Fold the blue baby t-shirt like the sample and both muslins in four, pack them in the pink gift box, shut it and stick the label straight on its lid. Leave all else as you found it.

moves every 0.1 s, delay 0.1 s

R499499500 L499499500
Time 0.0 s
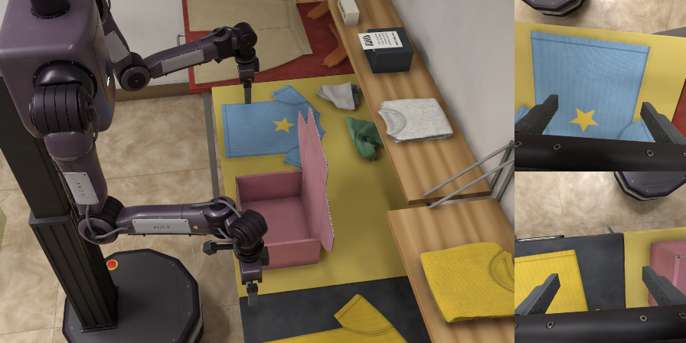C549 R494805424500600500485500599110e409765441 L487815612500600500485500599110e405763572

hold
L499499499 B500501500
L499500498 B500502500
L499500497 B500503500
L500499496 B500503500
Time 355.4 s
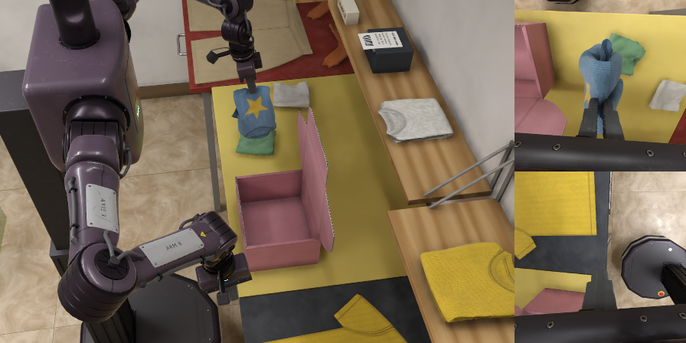C549 R486795409517599502405517475000e441685353 L494778570519598502491500600007e422706610

hold
hold
hold
hold
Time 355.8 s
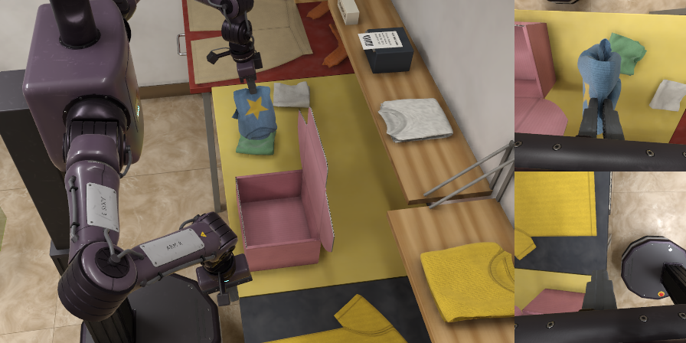C549 R486796408517599502405517475000e441684354 L495778569519598502491499600007e422706610

hold
hold
hold
hold
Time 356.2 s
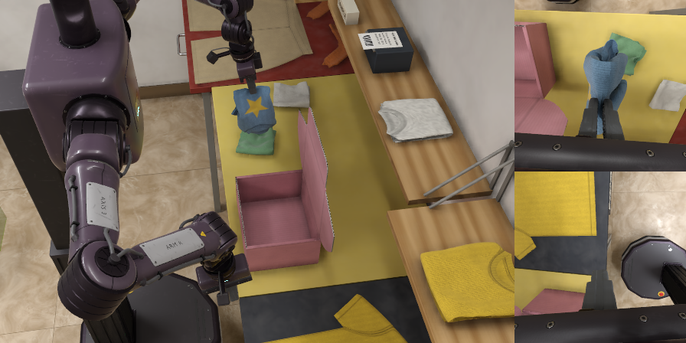C549 R486796408517599502405517475000e441684354 L494778569519598502491500600007e422706610

hold
hold
hold
hold
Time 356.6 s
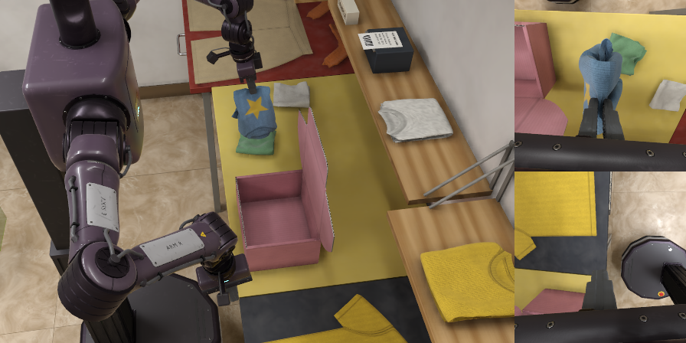C549 R486796408517599502405517475000e441684354 L495778569519598502491500600007e422706610

hold
hold
hold
hold
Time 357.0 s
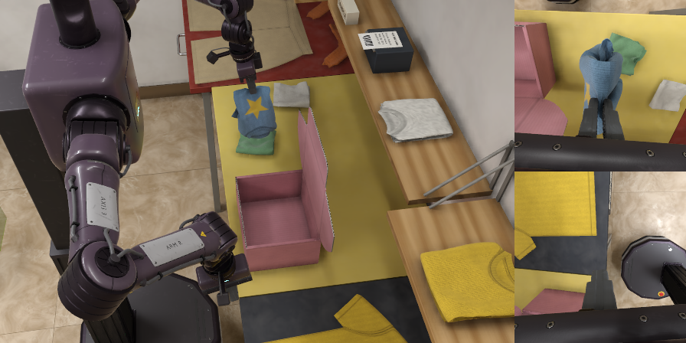C549 R486796408517599502405517475000e441684354 L494778569519598502491500600007e422706610

hold
hold
hold
hold
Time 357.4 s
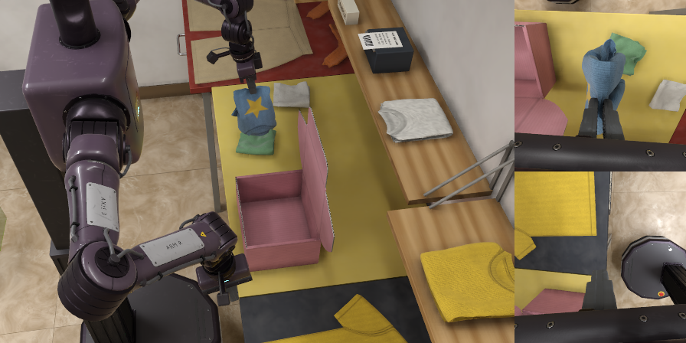C549 R486796408517599502405517475000e441684354 L494778569519598502491500600007e422706610

hold
hold
hold
hold
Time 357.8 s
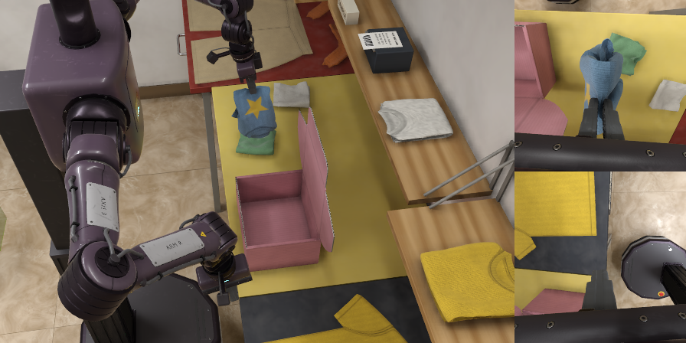C549 R486796408517599502405517475000e441684354 L494778569519598502491500600007e422706610

hold
hold
hold
hold
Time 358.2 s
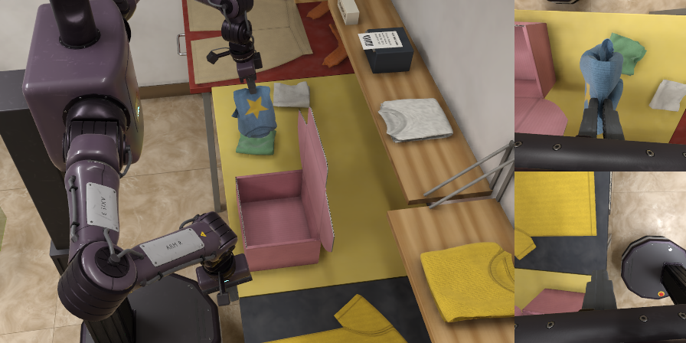C549 R486796408517599502405517475000e441684354 L494778569519598502491500600007e422706610

hold
hold
hold
hold
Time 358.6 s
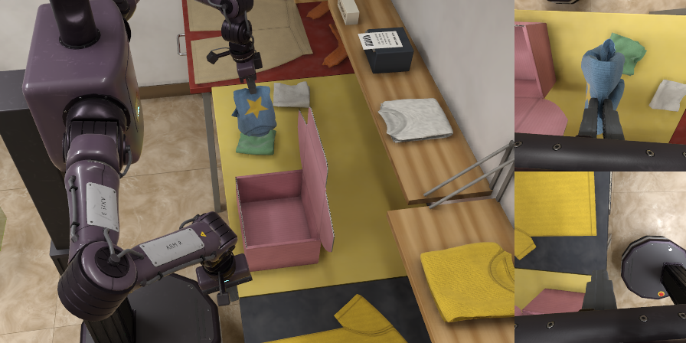C549 R486796408517599502405517475000e441684354 L494778569519598502491500600007e422706610

hold
hold
hold
hold
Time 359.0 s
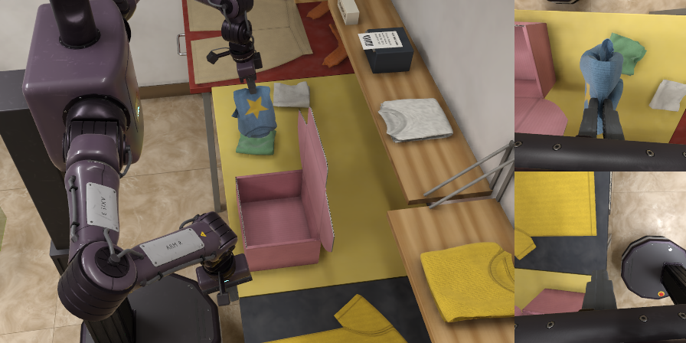C549 R486796408517599502405517475000e441684354 L494778569519598502491500600007e422706610

hold
L499499498
L501498491
L504497483e517500496
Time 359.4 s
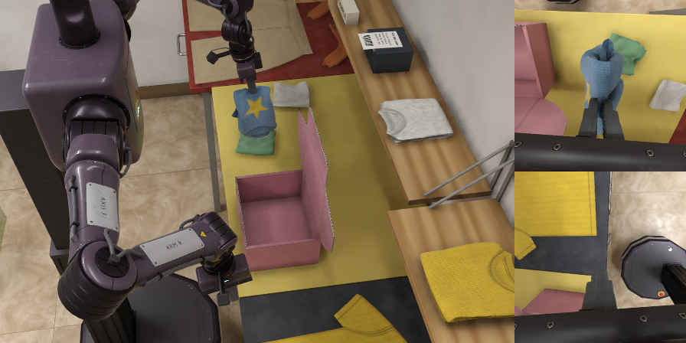C549 R486796408517599502405517475000e441684354 L494778569519598502491500600007e422706610

L505497479500501500500e520499495
L505497478e521498494
L504497476e523495493
L504497476e525494491
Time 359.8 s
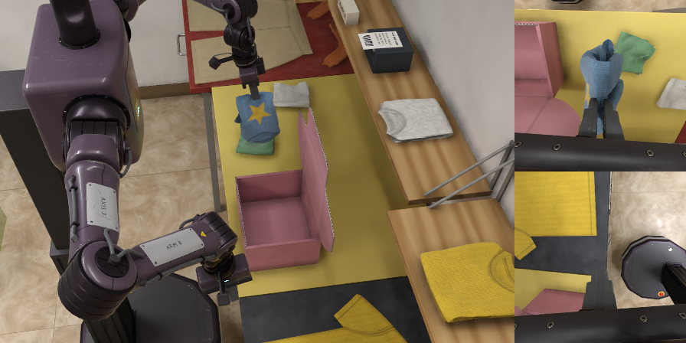C549 R486796408517599502405517475000e441684354 L497777560519598502492500600007e430706608

L504498475501501500500e525496491
L505499474e526497489
L505499472e527493488
L505499470e529490485
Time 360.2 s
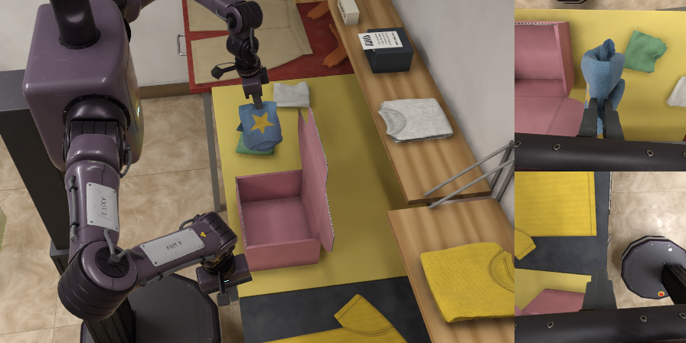C549 R486796408517599502405517475000e441684354 L499777549519598503493499600007e440703603

L506499468e530489483
L506499466e532484479
L505499464499500500500e531482477
L505499463e530483474
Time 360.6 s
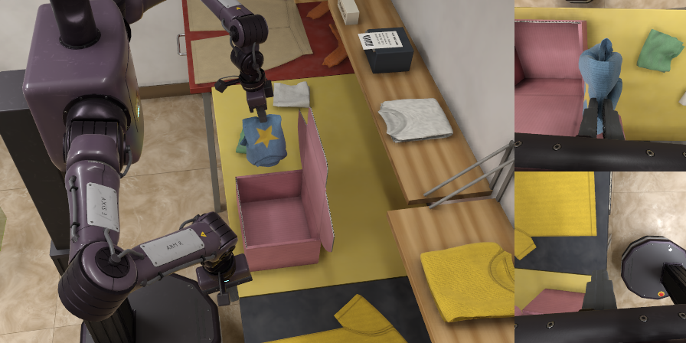C549 R486796408517599502405517475000e441684354 L502777535519598503492499600007e454698596

L506500463e530482469
L506499463e529480466
L506499464e525485466
L505499465e521492467
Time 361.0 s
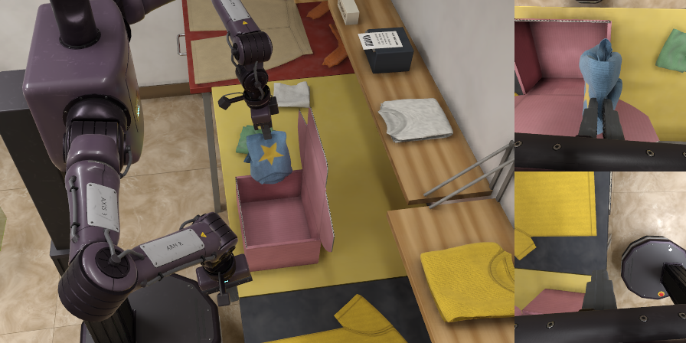C549 R486796408517599502405517475000e441684354 L506777519518598502492499600007e467690583

L504500467
L505500470
L504500472
L503500474
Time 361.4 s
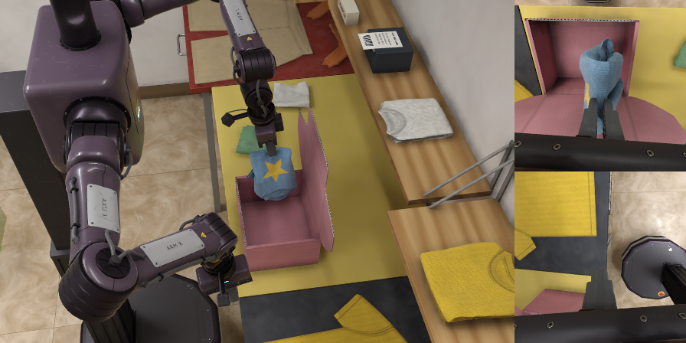C549 R486796408517599502405517475000e441684354 L509777504519598502492499600007e475688569

L503501477
L503503479
L502506481500499500500
L502508482
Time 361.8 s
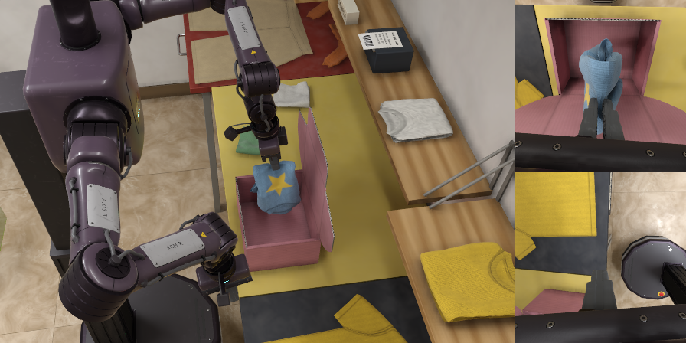C549 R486796408517599502405517475000e441684354 L511778493518598502492499600007e479690559

L502510483499499500500
L502511485499499500500
L501512488500499500500e503504482
L501512491500499500500
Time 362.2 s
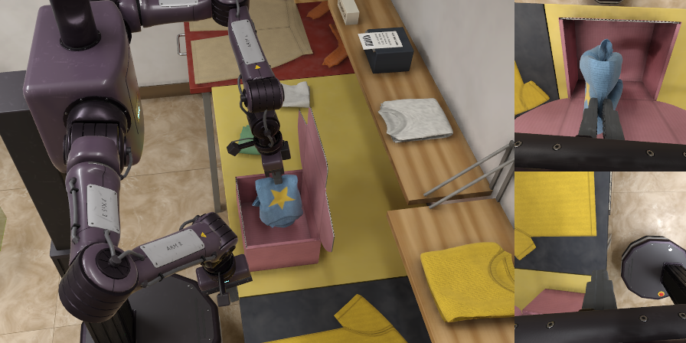C549 R486796408517599502405517475000e441684354 L512783485518598502491500600007e481693551

L500512493499499501500
L500513495
L500514496
L500514497500499500500e499515493
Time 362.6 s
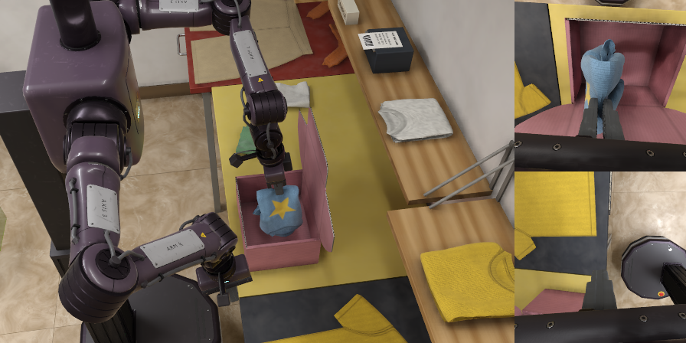C549 R486796408517599503405517475000e441684354 L513789481516599502489500599007e481696546

L499516497500499501500e499515492
L499517497
L499518498
L499519499499499501500
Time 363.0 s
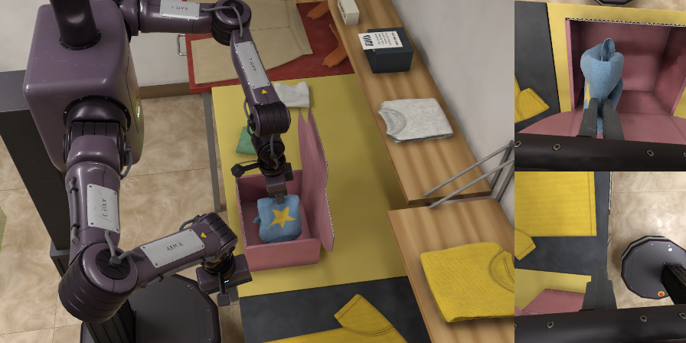C549 R486796408517599503405517475000e441684354 L513796479515599502489500599007e481701543

L499520500
L499519500
L499511500500500500500
hold
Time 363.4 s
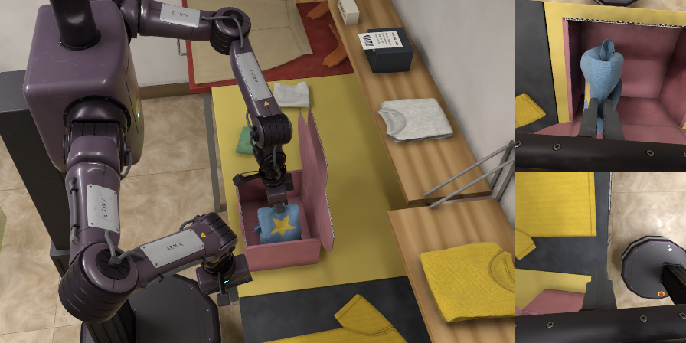C549 R486796408517599502405517475000e441684354 L514805478514599502488500599007e480707541

hold
hold
hold
hold
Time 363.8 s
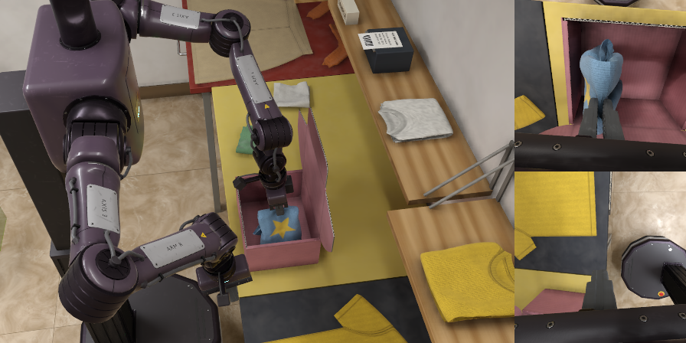C549 R486796408517599503405517475000e441684354 L513806478514599502488500599007e480707541

L499499502
hold
hold
hold
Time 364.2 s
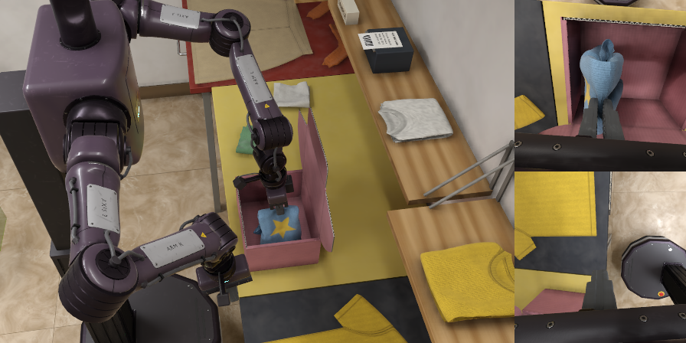C549 R486796408517599503405517475000e441684354 L514806479514599502488500599007e480707541

hold
hold
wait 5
L499499501
L499501501
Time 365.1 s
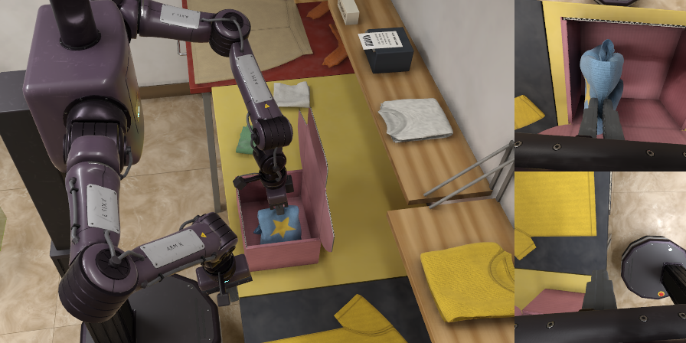C549 R486796408517599503405517475000e441684354 L514806479514599502488500599007e480707541

L499505501
L498508502
L498508502
L499508503
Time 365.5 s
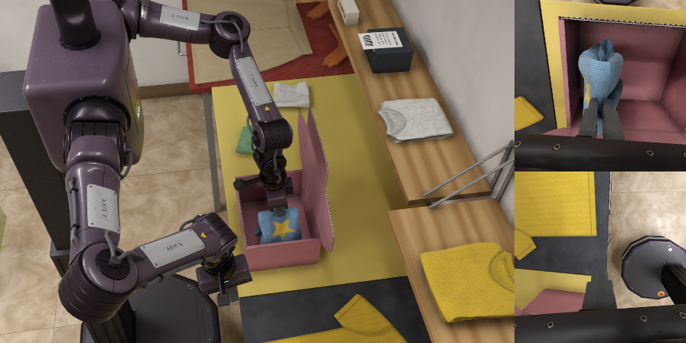C549 R486796408517599503405517475000e441684354 L514809479514599502488500599007e480708541

L499507503
L498506504
L498505505e497509503
L498505507e497510504
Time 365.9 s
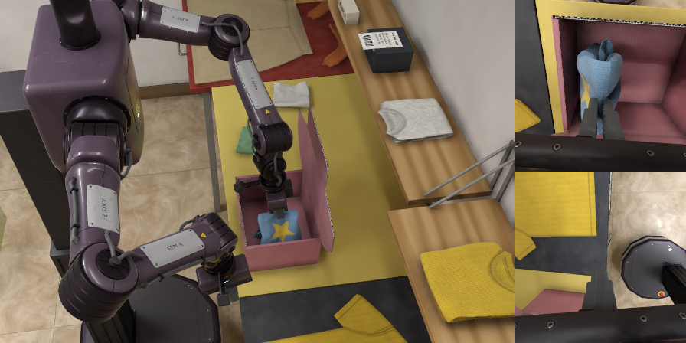C549 R486796408517599503405517475000e441684354 L514812480514599502488500599007e479710541

L498504510
L497503511
L497503512
L497504512
